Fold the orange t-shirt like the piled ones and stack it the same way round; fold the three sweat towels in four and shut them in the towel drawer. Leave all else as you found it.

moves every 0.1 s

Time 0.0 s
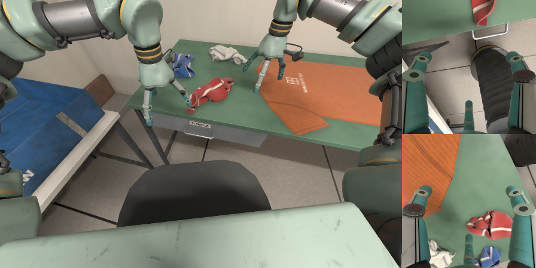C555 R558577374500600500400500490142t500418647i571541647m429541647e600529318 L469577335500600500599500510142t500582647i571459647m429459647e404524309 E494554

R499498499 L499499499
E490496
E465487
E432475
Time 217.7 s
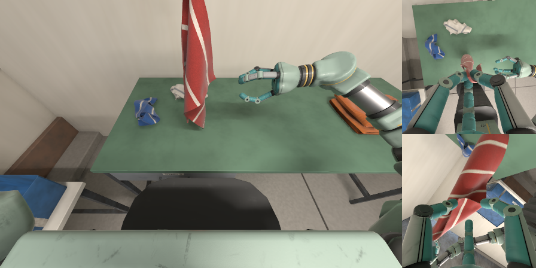C552 R534562351404526514490516402048t500468646i528516646m472516647e629566286 L492501355506593537590478539000t500511648i503495648m494495648e441478291 E500552

R485491511494485502500t500502500i498499500m502499500
R482490513494483502500t500506498i492495497m508495497
R480489514494483502500t500499501i502501501m498501501
R479488514494483502500m497502501
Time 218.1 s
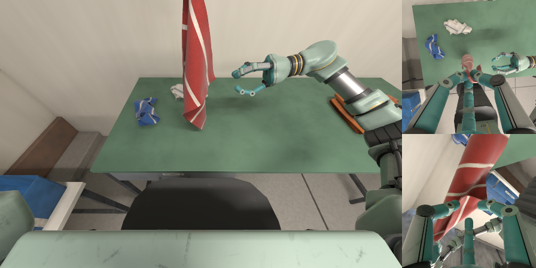C552 R528559355403524494508509401040t500471646i524514645m476513646e620566297 L492501355506593537589478539000t500511648i503495648m494495648e441478290 E500552

R478488514494483503500
R478489513494483503500
R478492510493483502500
R478493507494484502500
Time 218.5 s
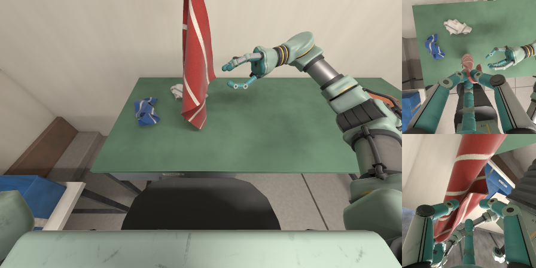C552 R522556358406520474527502404045t500469647i527516646m473515646e606563310 L492501355506593537590478539000t500511648i503495648m494495648e441477290 E500552

R478495502496489501500
R479497498498494501500
R479500494
R479502492
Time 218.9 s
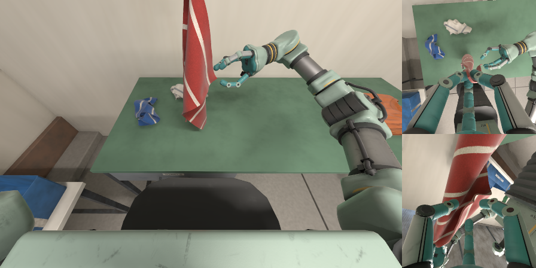C552 R515556358408518466535500406045t500469647i527516646m473515646e598562315 L493501355506593537589478539000t500511648i503495648m494495648e442477290 E500552

R480503491
R482503491
R485502492
R488501493
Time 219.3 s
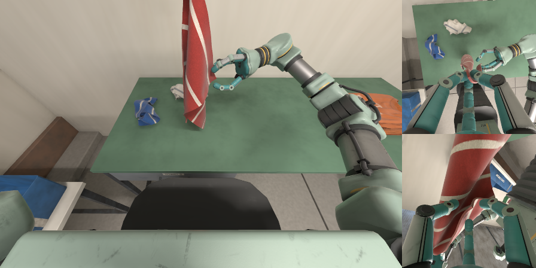C552 R510557356408518466535500406045t500469647i527516646m473515646e597564316 L493501355506593537590478539000t500511648i503495648m494495648e442477290 E500552

hold
hold
hold
Rt500505500i497498500m503498500
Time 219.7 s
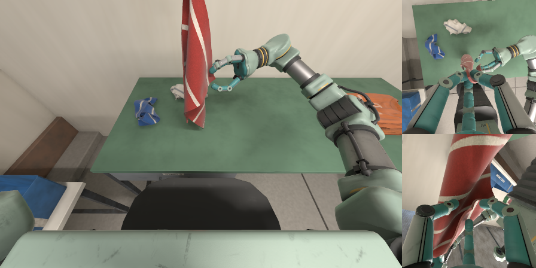C552 R509557355408518466535500406045t500470647i527515646m473515646e597565316 L493501355506593537590478539000t500511648i503495648m494495648e442477290 E500552

Rt500506500i496498500m504498500
Rt500506500i496498500m504498500
Rt500506500i496498500m504498500
Rt500506500i496498500m504498500
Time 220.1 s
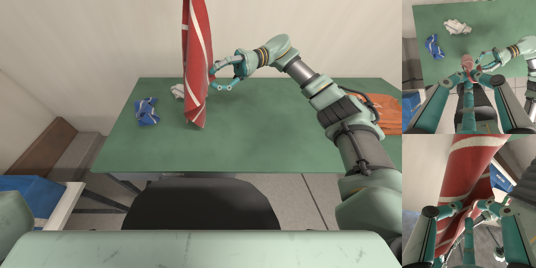C552 R509557355408518466535500406032t500478647i522513647m478513646e597565316 L493501355506593537590478539000t500511648i503495648m494495648e442477290 E500552

Rt500506500i496497500m504498500
Rt500506500i496497500m504498500
Rt500506500i496497500m504498500
Rt500506500i496498500m504497500
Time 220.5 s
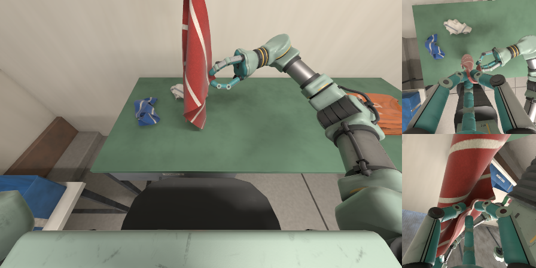C552 R509557355408518466535500406020t500486647i517510647m483510647e597565316 L493501355506593537590478539000t500511648i503495648m494495648e442477290 E500552

Rt500506500i496498500m504497500
Rt500506500i496498500m504497500
Rt500506500i496498500m504498500
Rt500506500i495498500m505498500
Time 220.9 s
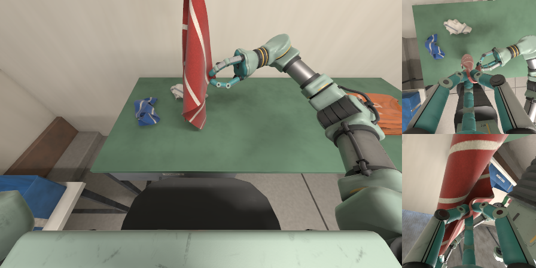C552 R509557355408518466535500406009t500493647i513508647m487507647e597565316 L493501355506593537590478539000t500511648i504495648m494495648e442477290 E500552

Rt500506500i495497500m505498500
Rt500507499i495497499m505497499
Ri494495499m506496499
Rt500503498i497497499m507495499
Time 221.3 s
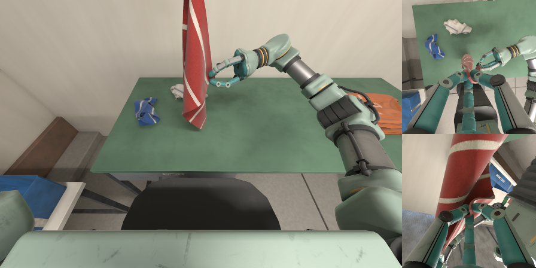C552 R509557355408518466535500406006t500494649i512508649m488508649e597565316 L493501355506593537590478539000t500511648i504495648m494495648e442477290 E500552

Rt500511494i489492494m511493494
Rt500525485i474484481m526484480
Rt500535474i463478465m537478464
Rt500537471i460476460m539476459
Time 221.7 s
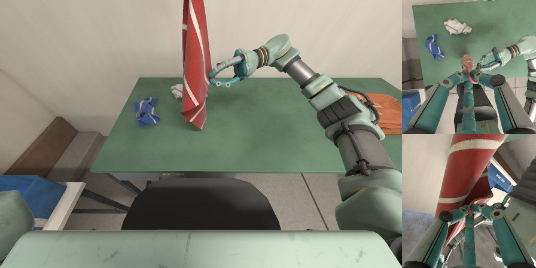C552 R509557355408518466535500406002t500496648i510507647m491507648e597565316 L493501355506593537590478539000t500511648i503495648m494495648e442477290 E500552

Ri461476461m538476460
hold
Rt500535472m538476461
hold
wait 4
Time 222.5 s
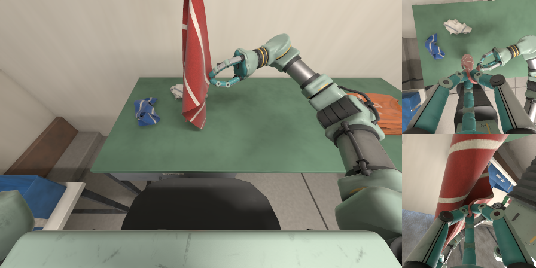C552 R509557355408518466535500406002t500496648i510508647m491507647e597565316 L493501355506593537590478539000t500511648i503495648m494495648e442477290 E500552

hold
hold
hold
hold
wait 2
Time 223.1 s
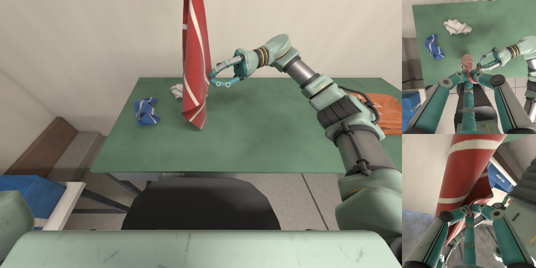C552 R509557355408518466535500406002t500496648i510508647m491507647e597565316 L493501355506593537590478539000t500511648i503495648m494495648e442477290 E500552

hold
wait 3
R502495497503503497500 L496499498500496498500
R505491496505506493500 L494499497499491495500
R510487495508509490500 L491498497499487493500
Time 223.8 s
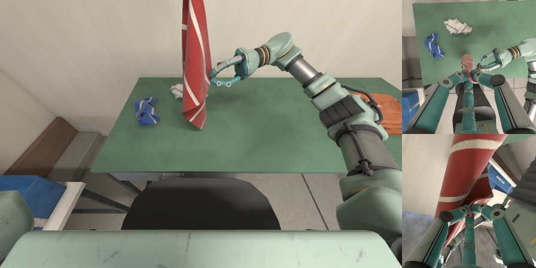C552 R510557355407521469532501405002t500496648i510508647m491507647e598563315 L492501355507593537588477542000t500511648i504495648m494495648e441477290 E500552

R512485494508510489500 L490498495499486492500
R514484494509510489500 L488499495500486491500
R515483494509510489500 L487499495500485491500
R516481494509510489500 L486500496499485491500
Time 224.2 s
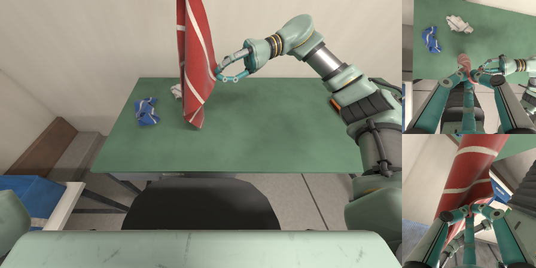C552 R514553354408535482522507403002t500496648i510508647m491507647e606557311 L489501354509592538577469556000t500511648i504495648m494495648e435478290 E500552

R516480494509510489500 L485499496499485491500
R516479493508510489500 L485499495499486491500
R516479493508510489500 L485499494499486492500
R515478493508510489500 L485499494499486492500
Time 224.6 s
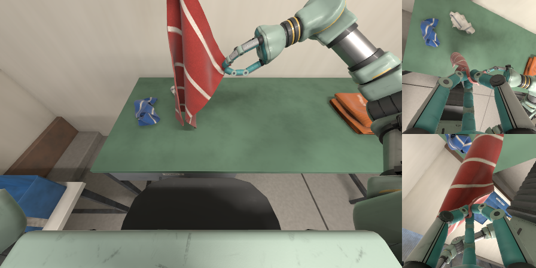C552 R520547353412547496512514402002t500496648i510508647m491507647e612549306 L485501353512592538563463568000t500511648i504495648m494495648e429478289 E500552

R514478493509511489500 L486499494499486492500
R511478493509511489500 L486499495499486491500
R509478493509510489500 L486499495499486491500
R507477493508508488500 L486500494499487491500
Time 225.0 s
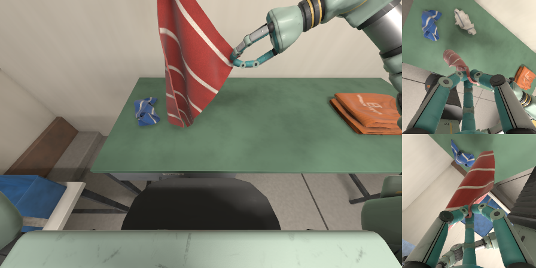C552 R525540352419557511503523403002t500496648i510508647m491507647e616540302 L480501352514591540548459577000t500511648i504495648m495495648e423479289 E500552

R506476493507507488500 L487501494500489491500
R505474492507506487500e496464494 L487503493500491491500
R504472492507506487500 L487505493500492491500
R503470491507505487500 L486508492500493491500
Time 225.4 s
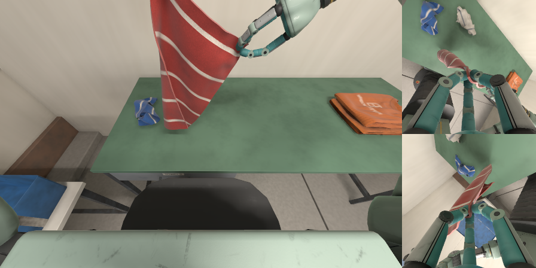C552 R527533350429566522499531405002t500497648i510508647m492507647e616529299 L477502350519589541534455582000t500511648i504496648m495495648e415482288 E500552

R503469491507505487500 L486509492500493490500
R503469491506505487500 L486510491500493490500
R502469491506506486500 L487511492500493490500
R502470492506506486500 L488511492500493491500
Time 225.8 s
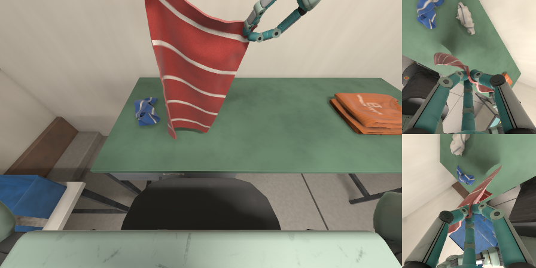C552 R529523348440574531499538407002t500497648i510508647m492507647e613517297 L473505348525587543522451584000t500511648i504496648m495495648e406486287 E500552

R502471492507506487500 L488511492499492491500
R502473492507505487500 L490509492499492491500
R502476493507505487500 L491509493499492490500
R501480493507505487500 L492507494500493490500
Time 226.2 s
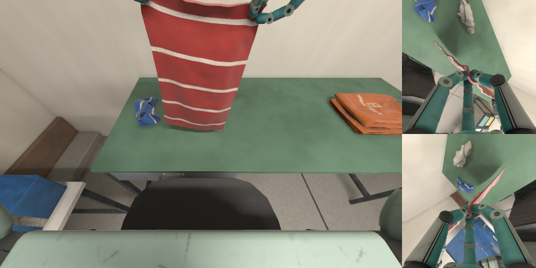C552 R530515346454579540499545411002t500497648i510508647m492507647e609506294 L470509346530584545510450586000t500511648i505496648m495495648e398491287 E500552

R501484495506506487500 L493506495500493491500
R500489496505504491500 L495503496500495494500
hold
R501497498501501498500
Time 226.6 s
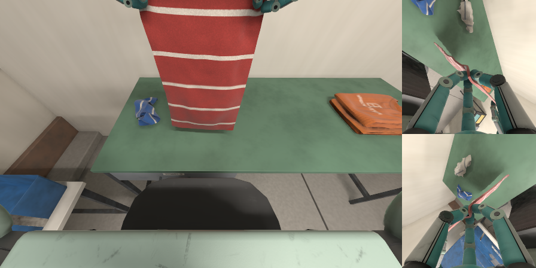C552 R530511345465581547500550413002t500497648i510508647m492507647e606499292 L468511345534581547500450587000t500511648i505496648m495495648e394494286 E500552

R502498499
hold
hold
hold
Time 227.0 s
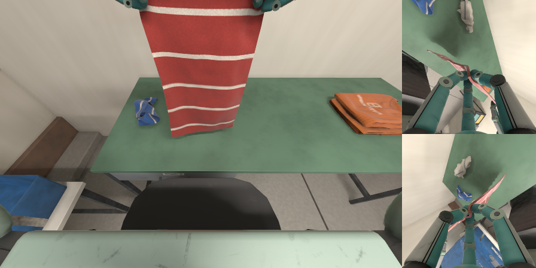C552 R530511345466581547500550413002t500497648i510508647m492507647e605499292 L468511345534581547500450587000t500511648i505496648m495495648e394494286 E500552

hold
hold
hold
hold
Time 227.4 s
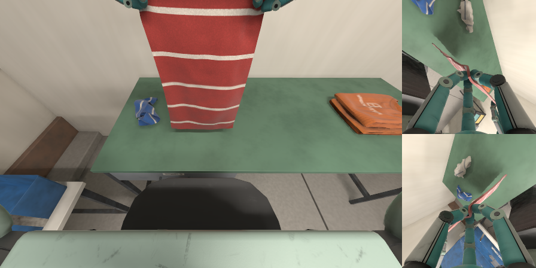C552 R530511345466581547500550413002t500497648i510508647m492507647e605499292 L468511345534581547500450587000t500511648i505496648m495495648e394494286 E500552

hold
hold
hold
hold
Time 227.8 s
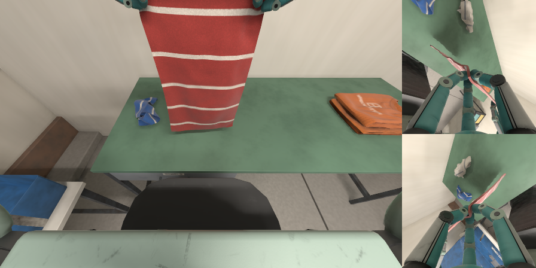C552 R530511345466581547500550413002t500497648i510508647m492507647e605499292 L468511345534581547500450587000t500511648i505496648m495495648e394494286 E500552

hold
hold
hold
hold
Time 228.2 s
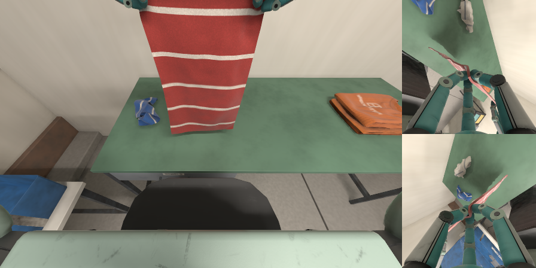C552 R530511345466581547500550413002t500497648i510508647m492507647e605499292 L468511345534581547500450587000t500511648i505496648m495495648e394494286 E500552

hold
hold
hold
hold
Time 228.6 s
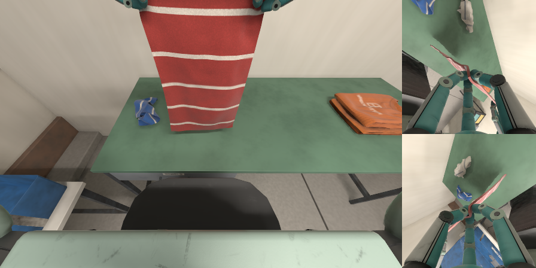C552 R530511345466581547500550413002t500497648i510508647m492507647e605499292 L468511345534581547500450587000t500511648i505496648m495495648e394494286 E500552

hold
hold
hold
hold
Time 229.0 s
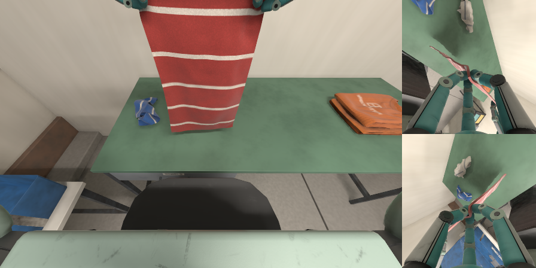C552 R530511345466581547500550413002t500497648i510508647m492507647e605499292 L468511345534581547500450587000t500511648i505496648m495495648e394494286 E500552

hold
hold
hold
hold
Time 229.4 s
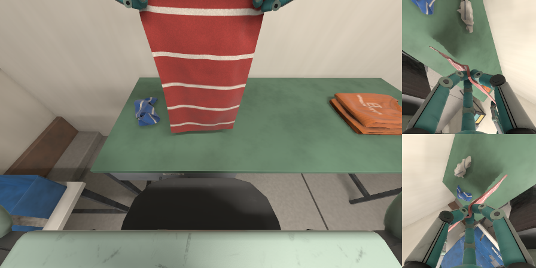C552 R530511345466581547500550413002t500497648i510508647m492507647e605499292 L468511345534581547500450587000t500511648i505496648m495495648e394494286 E500552

hold
hold
hold
hold
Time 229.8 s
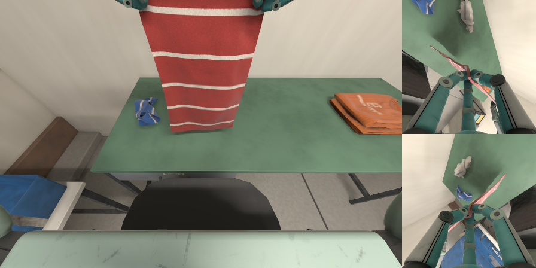C552 R530511345466581547500550413002t500497648i510508647m492507647e605499292 L468511345534581547500450587000t500511648i505496648m495495648e394494286 E500552

hold
hold
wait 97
B500497500
B500491500
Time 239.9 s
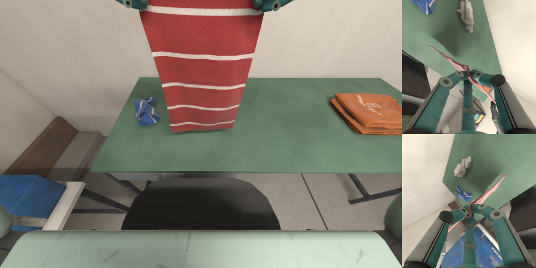C552 R530511345466582547501550413002t500497648i510508647m492507647e605499292 L468511345534581547500450587000t500511648i505496648m495495648e394494286 E500552

B500484500
B500477500
B500469500
B500462500
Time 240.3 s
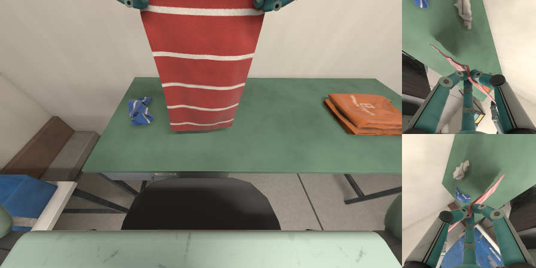C552 R531511345466582547501550413002t500497648i510508647m492507647e604499292 L469511345534581547500450587000t500511648i505496648m495495648e393494286 E500552

B500457500
B500451500
B500446500
B500442500
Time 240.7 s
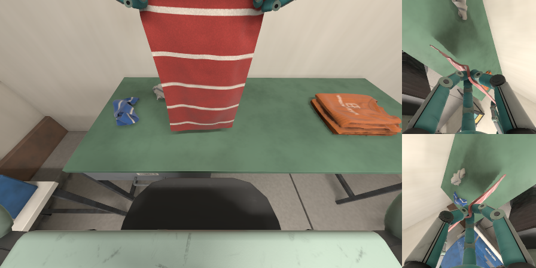C552 R531511345466582547501550413002t500497648i510508647m492507647e602499292 L468511345534581547500450587000t500511648i505496648m495495648e391494286 E500552

B500438500
B500435500
B500433500
B500432500
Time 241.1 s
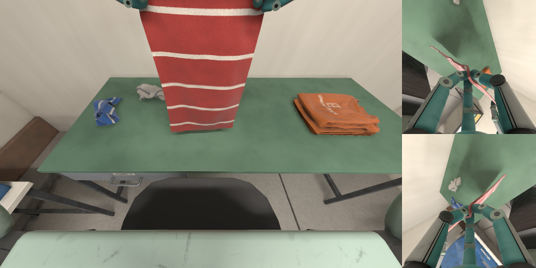C552 R530511345466582547500550413002t500497648i510508647m492507647e601499292 L468511345534581547500450587000t500511648i505496648m495495648e390494286 E500552

B500431500
B500431500
B500432500
B500435500
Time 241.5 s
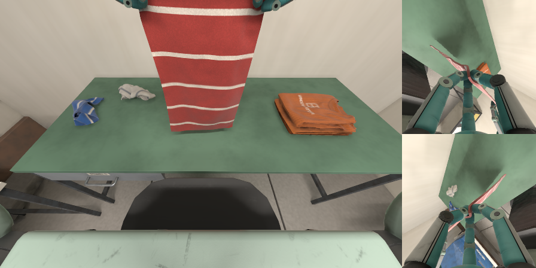C552 R530511345466581547500550413002t500497648i510508647m492507647e601499292 L468511345534582547500450587000t500511648i505496648m495495648e390494286 E500552

B499438500
B499441500
L497499498 B500445500
B500450500
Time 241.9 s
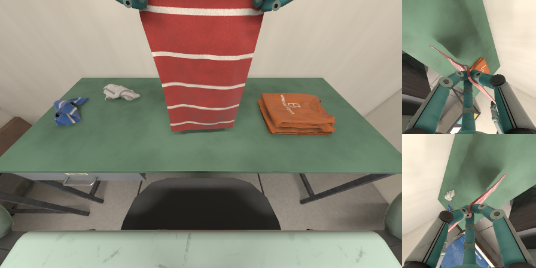C552 R530511345466581547500550413002t500497648i510508647m492507647e601499292 L468511345534582547500450587000t500511648i505496648m495495648e390494286 E500552

B500455500
B500461500
B500468500
B500475500
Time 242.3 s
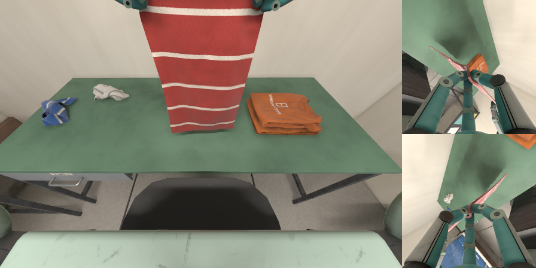C552 R530511345465581547500550413002t500497648i510508647m492507647e602499292 L468511345534582547500450587000t500511648i505496648m495495648e391494286 E500552

B500482500
B500490500
hold
hold
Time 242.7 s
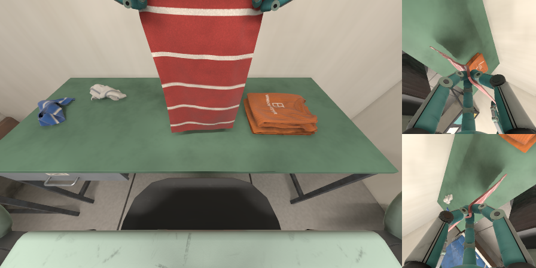C552 R530511345465581547500550413002t500497648i510508647m492507647e604499292 L468511345534582547500450587000t500511648i505496648m495495648e393494286 E500552

hold
hold
hold
R502499498
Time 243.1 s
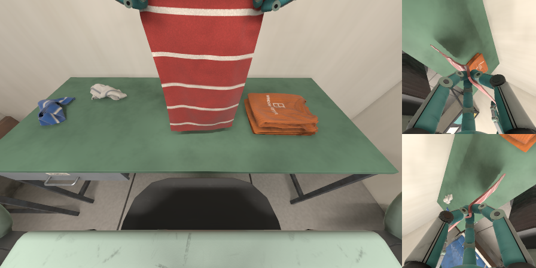C552 R530511345466581547500550413002t500497648i510508647m492507647e605499292 L468511345534582547500450587000t500511648i505496648m495495648e394494286 E500552

hold
hold
L499499499
hold
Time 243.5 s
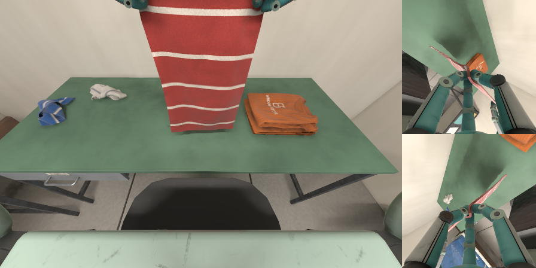C552 R530511345466581547500550413002t500497648i510508647m492507647e605499292 L468511345534582547500450587000t500511648i505496648m495495648e394494286 E500552

hold
hold
hold
hold
hold
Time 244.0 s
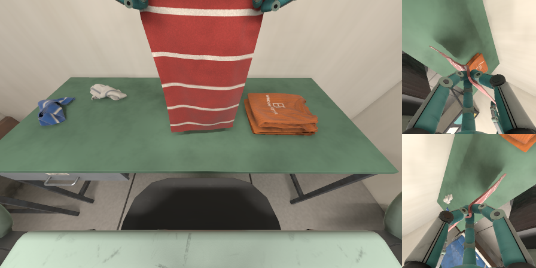C552 R530511345466581547500550413002t500497648i510508647m492507647e605499292 L468511345534582547500450587000t500511648i505496648m495495648e394494286 E500552

hold
hold
hold
hold
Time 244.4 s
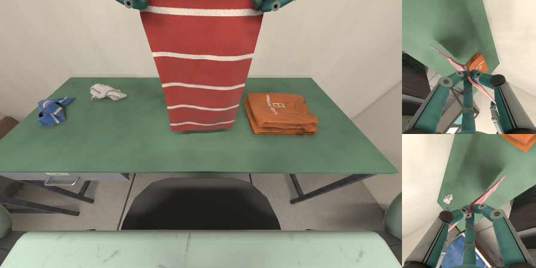C552 R530511345466581547500550413002t500497648i510508647m492507647e605499292 L468511345534582547500450587000t500511648i505496648m495495648e394494286 E500552

R497500496497505502500 L499500502500504503500
R494501493495511503500 L498501507500508506500
R490502490492515504500 L497502512500512508500
R487502489492516505500 L496502516500513509500
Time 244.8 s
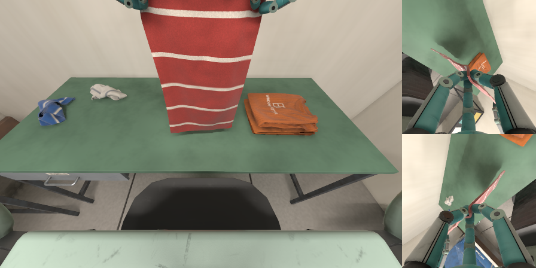C552 R529511344467583546491546411002t500497648i510508647m492507647e603498292 L468512347533583545509450586000t500511648i504496648m495495648e395494287 E500552

R485503487491517505500 L496503519500513509500
R484504485491517505500 L496504520500513509500
R484504484491517505500 L496504521500513509500
R483505483492517505500 L496504522500513509500
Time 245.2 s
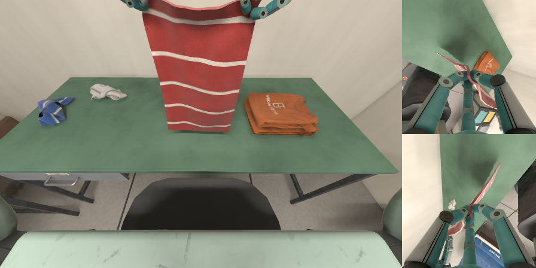C552 R524513340471585543472535411002t500497648i510508647m492507647e599495293 L466513354530587539526452584000t500511648i504496648m495495648e400493291 E500552

R482505483491517505500 L496504523500513509500
R481505483491516505500 L496505523501513509500
R480505483491516506500 L496505523501513509500
R480505484491516506500 L496505523500513509500
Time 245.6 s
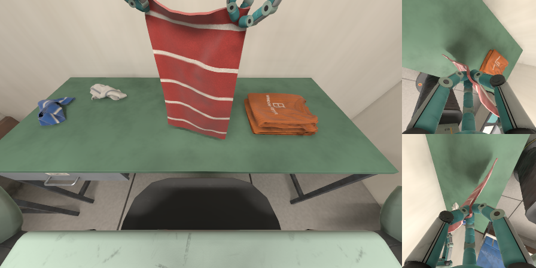C552 R518515334474588540453525415002t500497648i510508647m492507647e594493295 L465515362527590535543456579000t500511648i504496648m494495648e405493295 E500552

R479505485491517505500 L497505521500513509500
R479505486491517505500 L497505520500513509500
R479505486491517505500 L498505517501513509500
R479505487492517505500 L499505515501514509500
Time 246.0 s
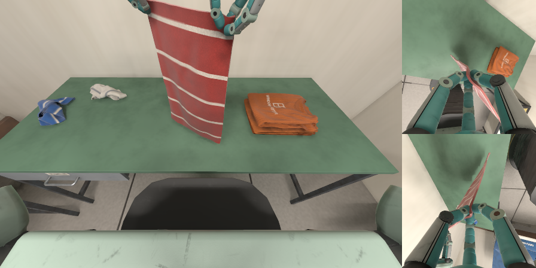C552 R511517330476590535437513424002t500497648i510507647m492507647e588492297 L464517369523592531559462571000t500511648i504495648m494495648e413493298 E500552

R478505488493516505500 L500505513501515508500i461525457
R476505489494516506500 L500505512500515506500
R474506490494516506500 L502505511500516505500
R472507491495516506500 L503506511500516504500
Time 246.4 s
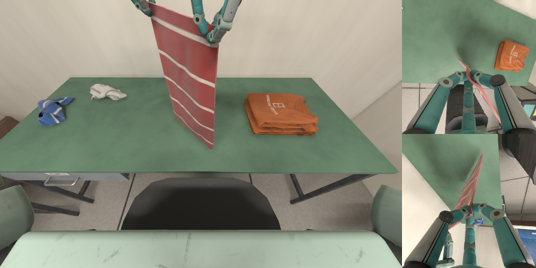C552 R503519327477591533423503436002t500497648i510507647m492507647e582491300 L464519373521594527573466560000t500511648i504495648m494495648e419493302 E500552

R470507491495516506500 L505507510501517504500
R468507491495516506500 L506507509501517504500
R467507491495516506500 L507507508501517504500
R466507492495515505500 L508506508500516504500
